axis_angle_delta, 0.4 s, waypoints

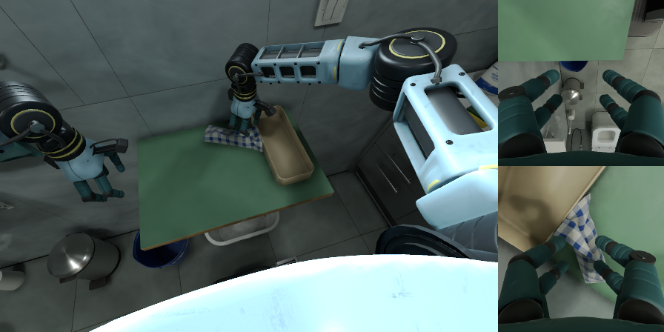R 563 -133 951, 9 -4 -100, -68 73 -9, 35, tips 19 -26 132, 19 25 131, -19 25 131, -19 -25 131. L 417 230 1022, 0 0 -100, -100 0 0, 52, tips 19 34 131, 19 -34 131, -19 -34 131, -19 34 131. Base. Camera 120 -18 1460, 50 -14 -86, -27 -96 0

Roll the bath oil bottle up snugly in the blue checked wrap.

right position: 3.0 4.5 -1.9; rotation: 0.06 0.26 0.96 20.2; gripper: 7.7; thumb: 0.0 -2.0 0.0; index: 0.0 2.1 0.0; middle: 0.0 2.2 0.0; ring: 0.0 -2.2 0.0
left position: 0.0 0.0 0.0; gripper: 5.2; thumb: 0.0 0.0 0.0; index: 0.0 0.0 0.0; middle: 0.0 -0.1 0.0; ring: 0.0 0.0 0.0
base: 0.0 0.0 0.0
